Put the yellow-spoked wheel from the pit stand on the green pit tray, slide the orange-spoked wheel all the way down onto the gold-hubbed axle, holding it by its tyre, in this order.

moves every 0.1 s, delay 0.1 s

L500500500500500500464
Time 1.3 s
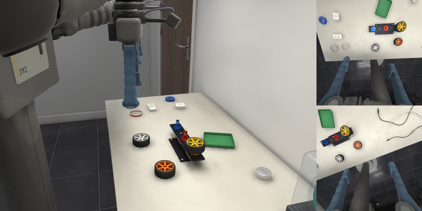C523 R485552385500600500502500400124e465499304 L481548461500600500502500400124e466506540

L504503497500496500500
L509507491500489500500
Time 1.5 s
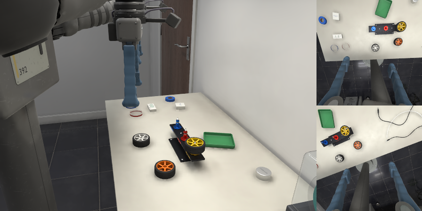C523 R485552385500600500502500400124e465499304 L481548461500600500502500400124e466506540

L517513484500483500500
L523518477500481500500
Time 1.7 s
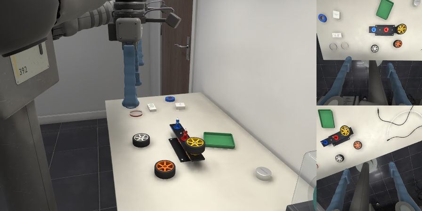C523 R485552385500600500502500400124e465499304 L483549459500600500510500401101e468506539

L530524471500480500500
L535528465500480500500
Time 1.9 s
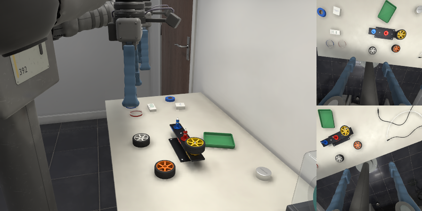C523 R485552385500600500502500400124e465499304 L488553455499600500522500403088e471508535

L539530462500480499500
L540531461500480499500
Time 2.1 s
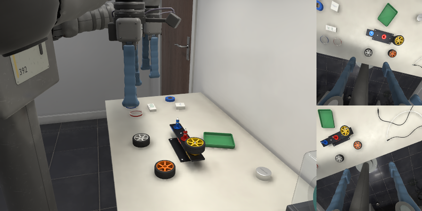C523 R485552385500600500502500400124e465499304 L494558448499600500534501406088e476511529

L541531462499480499500e522524461
L540532462499480499500e519525460
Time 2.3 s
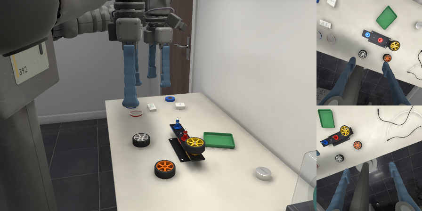C523 R485552385500600500502500400124e465499304 L501563441499600501546501411088e480514522

L540533462499480498500e517525459
L539534462500480498500e515524458
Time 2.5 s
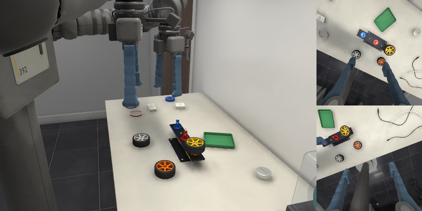C523 R485552385500600500502500400124e465499304 L509569435498600500557501418088e484518515

L538537463500480498500
L537539465500480499500
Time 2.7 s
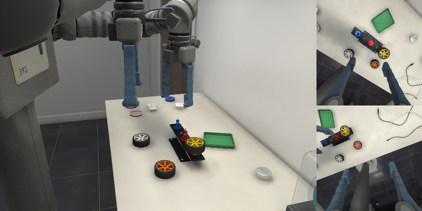C523 R485552385500600500502500400124e465499304 L516575428499600501567501425088e487522507

L532540470499480499500
L526538476499480498500
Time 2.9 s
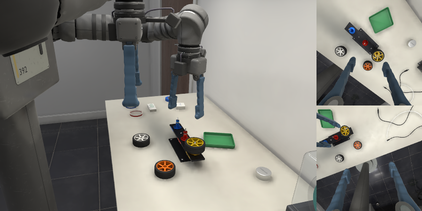C523 R485552385500600500502500400124e465499304 L522582422498600501575502434088e489527499

L517533484499482498500
L510527490500485498500
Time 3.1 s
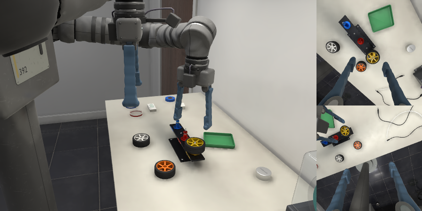C523 R485552385500600500502500400124e465499304 L526589418499600500583501444088e490531493

L505518495500490499500
L502510498
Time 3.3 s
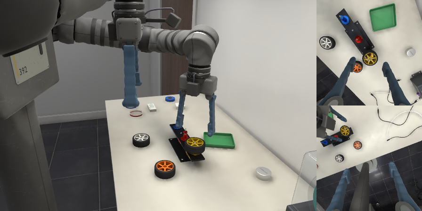C523 R485552385500600500502500400124e465499304 L528594416499600500588501452088e490535490

L501503500499498499500
hold
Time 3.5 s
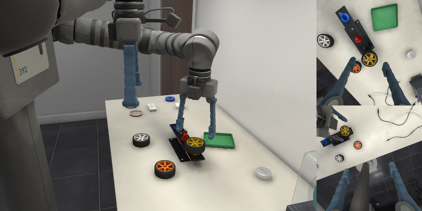C523 R485552385500600500502500400124e465499304 L528595416499600501589501454088e489536489

hold
L500501500500500500500
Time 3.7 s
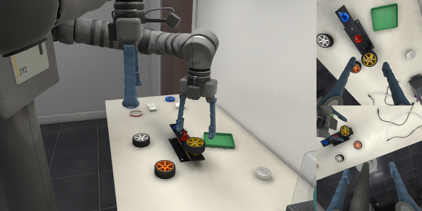C523 R485552385500600500502500400124e465499304 L528595416500600500589500455088e489536490

L500508500
L500517501
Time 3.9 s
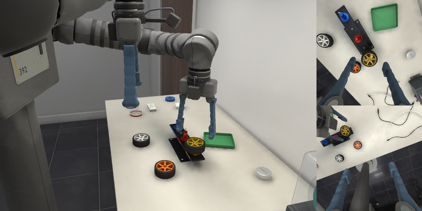C523 R485552385500600500502500400124e465499304 L528596416500600500589500455088e489536490

L500525501
L501528501500500500490e498511500
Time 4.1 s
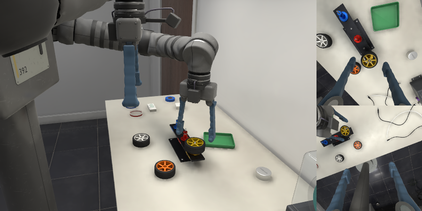C523 R485552385500600500502500400124e465499304 L528599416500600500589500454088e489538490

L501524500
L500517500
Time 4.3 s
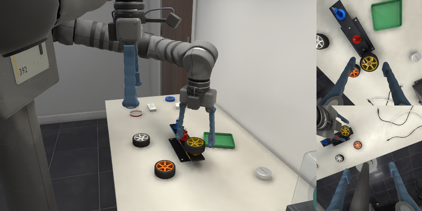C523 R485552385500600500502500400124e465499304 L528604416500600500589500455088e488540490

L500509500
hold
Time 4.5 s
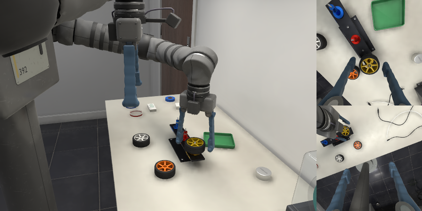C523 R485552385500600500502500400124e465499304 L528607416500600500589500454083e488541490

hold
L500500500500500500460
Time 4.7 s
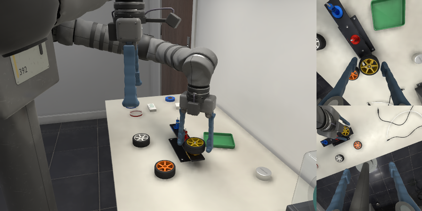C523 R485552385500600500502500400124e465499304 L528607416500600500589500454078e488542490

L500500500500500500460
L500500500500500500460
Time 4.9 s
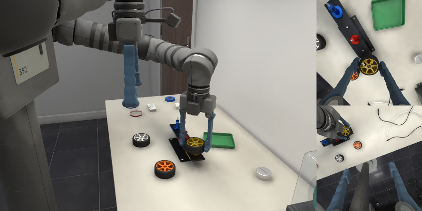C523 R485552385500600500502500400124e465499304 L528607416500600500589500454064e488542490

L500500500500500500490
L500500500500500500490
L500500500500500500490
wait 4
L500495500
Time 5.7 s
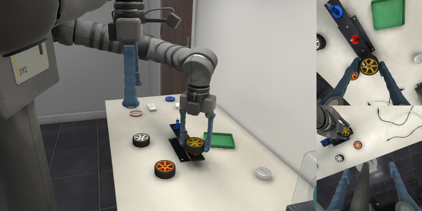C523 R485552385500600500502500400124e465499304 L528607416500600500589500454064e488542490

L500489500
L501479501
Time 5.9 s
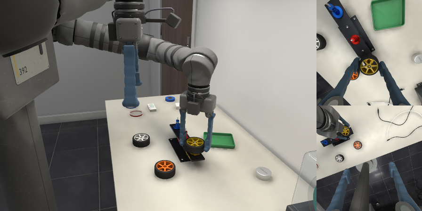C523 R485552385500600500502500400124e465499304 L528607416500600500589500454064e488542490

L503473504
L513474516
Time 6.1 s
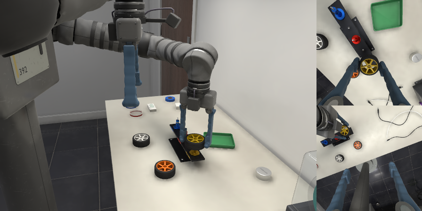C523 R485552385500600500502500400124e465499304 L529603416500600500589500454064e488540490

L524480530500499501500
L534490541e499491517
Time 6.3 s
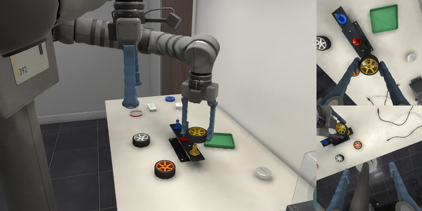C523 R485552385500600500502500400124e465499304 L531598419500600500589500454064e489536491

L538498546500498500500
L539506548
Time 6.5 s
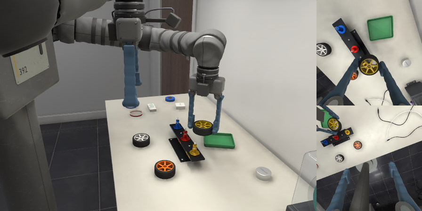C523 R485552385500600500502500400124e465499304 L537596427499600500589501455064e489534494

L539513547
L537521544500499499500
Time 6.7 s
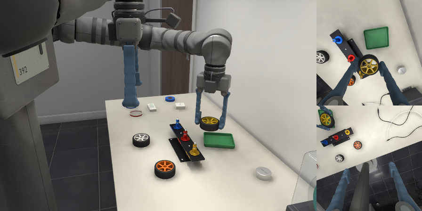C523 R485552385500600500502500400124e465499304 L544598436499600500590501456064e488533497

L533529539500498499500
L524535530
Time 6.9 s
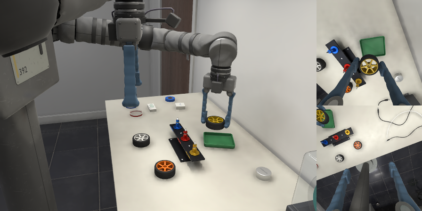C523 R485552385500600500502500400124e465499304 L551601443499600499590501457064e488534498

L516536519
L508530509501499499500
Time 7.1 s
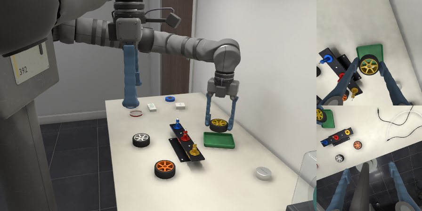C523 R485552385500600500502500400124e465499304 L555608449499600499591500458064e488536498

L504523503
L501513501
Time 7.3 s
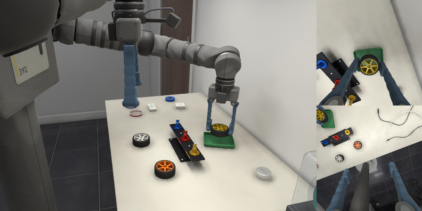C523 R485552385500600500502500400124e465499304 L556613450499600500591500458064e487539497

hold
hold
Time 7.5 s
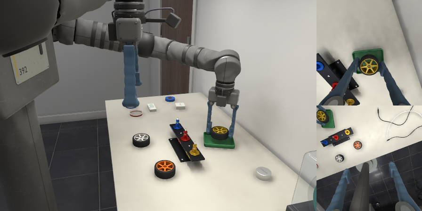C523 R485552385500600500502500400124e465499304 L557615450500600500591500459064e487540496

hold
L500500500
L500502499
L499504499
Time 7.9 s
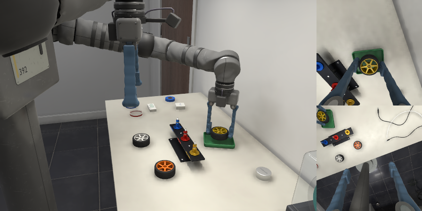C523 R485552385500600500502500400124e465499304 L556616450500600500591500459064e487541496

L499505499
L499505499
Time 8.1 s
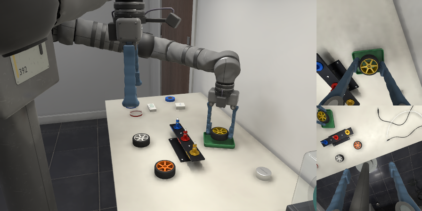C523 R485552385500600500502500400124e465499304 L556616450500600500591500459064e487541496

L499506499
L499506499
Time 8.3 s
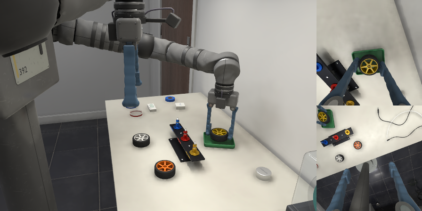C523 R485552385500600500502500400124e465499304 L556617450500600500591500459064e487542496

L500506500
L500506500
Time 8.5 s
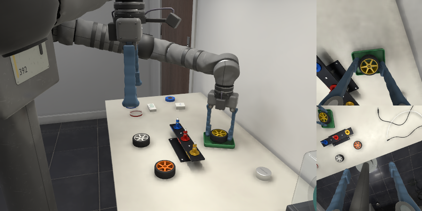C523 R485552385500600500502500400124e465499304 L556618450500600500591500459064e487542496

L500506500
L500506499
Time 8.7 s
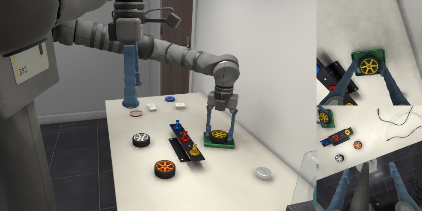C523 R485552385500600500502500400124e465499304 L556619450500600500591500459064e487543495

L500505500
L500500500
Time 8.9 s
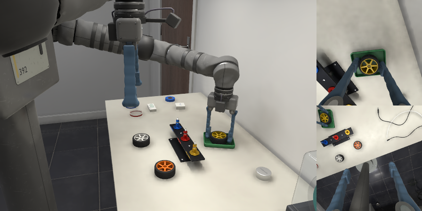C523 R485552385500600500502500400124e465499304 L556620450500600500591500459064e487543495

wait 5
L500500500500500500510
L500500500500500500507
hold
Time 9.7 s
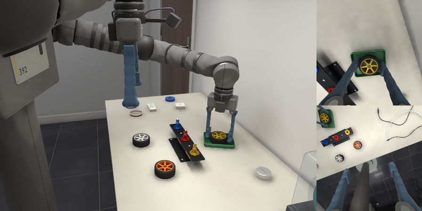C523 R485552385500600500502500400124e465499304 L556620450500600500591500459064e487543495

hold
hold
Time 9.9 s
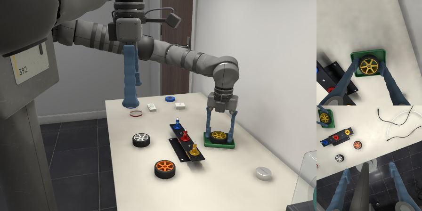C523 R485552385500600500502500400124e465499304 L556620450500600500591500459069e487543495

hold
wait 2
L500493500
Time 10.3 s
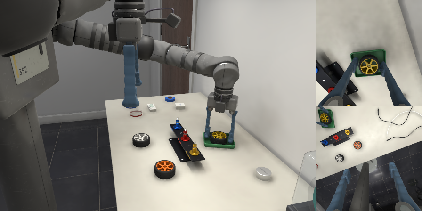C523 R485552385500600500502500400124e465499304 L556620450500600500591500459071e487543495

L500484500500500500517
L499472499500502500500
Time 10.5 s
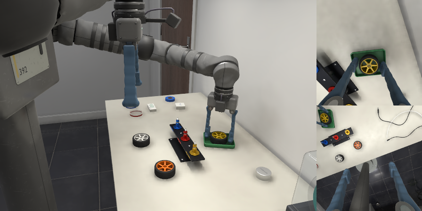C523 R485552385500600500502500400124e465499304 L556619450500600500591500459071e487543495

L496463497500505500500
L487456489500507500500
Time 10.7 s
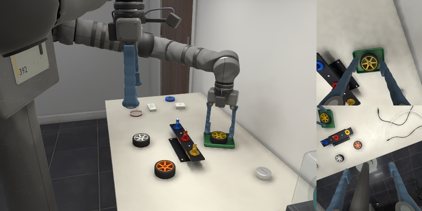C523 R485552385500600500502500400124e465499304 L556614450500600500590500457071e487541496

L477455480500508501500
L465464470500508501500
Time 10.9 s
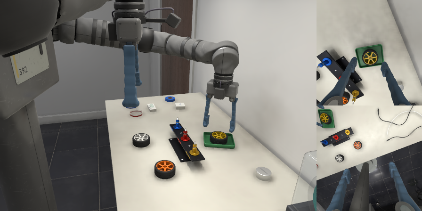C523 R485552385500600500502500400124e465499304 L553606448501600500588499453088e488536499

L458474464500508501500
L453486460500508501500e500500500
